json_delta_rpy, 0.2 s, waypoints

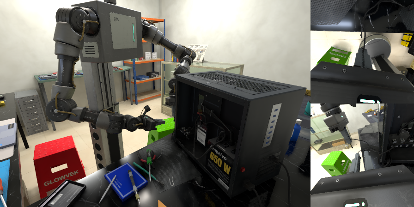R 367 -28 898, 41 87 -27, 91 -42 1, 14. L 373 152 868, 7 -9 -99, -54 -84 4, 2. Base. Camera 730 -763 1321, -45 82 -36, 88 47 -2

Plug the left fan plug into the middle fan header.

{"right": {"position": {"x": -23.2, "y": 53.4, "z": -11.9}, "rotation": {"roll": -0.9, "pitch": 0.7, "yaw": 7.0}}, "left": {"position": {"x": -21.6, "y": -11.4, "z": 15.9}, "rotation": {"roll": -1.9, "pitch": 1.2, "yaw": -4.5}, "grip": 0.00}, "base": {"forward": -0.1, "left": 0.0, "turn_left": 0.0}}
